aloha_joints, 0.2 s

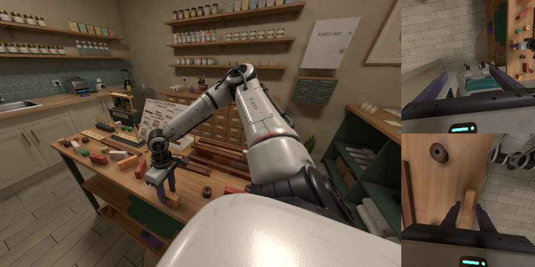R joints -45 124 23 116 -78 57 -140, 390 -338 45, 0 0 -100, -4 100 0, 47. L joints 162 9 -126 67 -21 108 -135, 363 85 492, 0 0 -100, 0 -100 0, 128. Torso joints 387. Base. Head -63 29. Camera 111 -81 523, 40 -78 -48, -89 -45 0
[2.819, 0.165, -2.202, 1.171, -0.375, 1.884, -2.361, 1.00, -0.786, 2.164, 0.406, 2.024, -1.363, 0.991, -2.444, 0.37, 0.387, 0.000, 0.000, 0.000, -1.099, 0.500]

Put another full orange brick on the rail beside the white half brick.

[2.819, 0.166, -2.202, 1.171, -0.375, 1.884, -2.361, 1.00, -0.817, 2.170, 0.401, 2.021, -1.386, 0.960, -2.432, 0.37, 0.387, 0.000, 0.000, 0.000, -1.098, 0.500]
